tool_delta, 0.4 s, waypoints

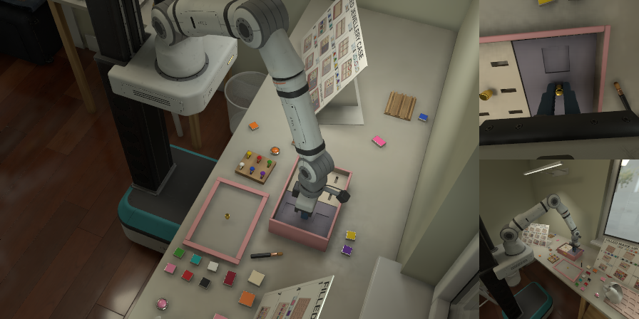R 181 1215 724, -1 100 0, -39 0 -92, 12. Base. Camera 1279, 0 80 60, 100 0 0

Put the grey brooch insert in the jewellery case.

R499500500500500500513 B500500500
